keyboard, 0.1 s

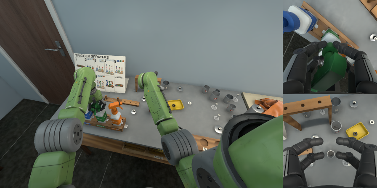R 84 615 584, 21 82 53, 93 0 -37, 25, tips 18 -21 131, 18 20 131, -18 20 131, -18 -21 131. L -264 644 464, 0 100 0, 91 0 41, 11, tips 19 13 145, 18 -14 146, -18 -13 145, -18 14 145. Base. Head -22 48. Camera 815, 0 74 67, 100 0 0

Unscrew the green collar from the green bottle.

L> x11 thumb 0 4 1 index 0 -7 3 middle 0 -6 2 ring 0 7 2
